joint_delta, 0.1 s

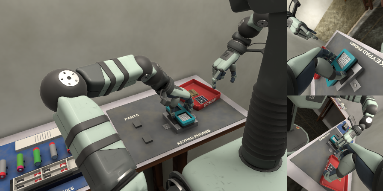R joints 149 56 48 103 60 -57 -120, 410 -244 109, -3 0 -100, 1 100 0, 45, tips 13 0 101, 13 78 102, 5 36 62, -8 34 55. L joints 125 17 68 102 29 -28 -76, 415 -74 47, 0 0 -100, 2 100 0, 46, tips 14 -9 105, 17 -68 105, 3 -67 105, -10 -68 102. Torso joints 529. Base. Camera -126 277 569, 76 -31 -57, -43 -90 -8

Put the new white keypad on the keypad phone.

Rt500500500m500500500r500500500 L502494498499504501501485t501485498i500507499m500506499r500502500
